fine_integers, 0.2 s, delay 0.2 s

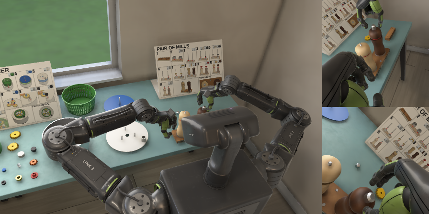R 514 -253 186, 0 0 -100, 99 17 0, 42, tips 15 20 124, 24 73 125, 6 81 128, -10 40 66, -22 39 59. L 371 -26 217, -28 -28 -92, -71 70 1, 13, tips 18 -27 107, 17 -67 108, 6 -44 74, -10 -40 66, -22 -39 59. Base. Camera -336 341 1079, 68 -29 -67, -34 -94 6
51387,-25327,18562,-20273,-23977,-12,4215,1521,2012,12439,2412,7347,12513,634,8108,12779,-989,4017,6589,-2168,3903,5940,37107,-2628,21736,10721,-25448,2109,1295,1762,-2719,10653,1729,-6655,10760,616,-4373,7412,-964,-3989,6610,-2151,-3875,5950,0,0,0

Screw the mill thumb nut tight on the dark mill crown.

51377,-25246,19658,-20271,-23981,-9,3812,1486,2049,12440,2409,7355,12511,634,7308,12479,-991,4017,6600,-2148,3905,5946,37033,-2595,21753,10724,-25454,2118,1280,1685,-2718,10574,1681,-6653,10751,611,-4376,7424,-968,-3982,6612,-2131,-3872,5945,-8,5,-2
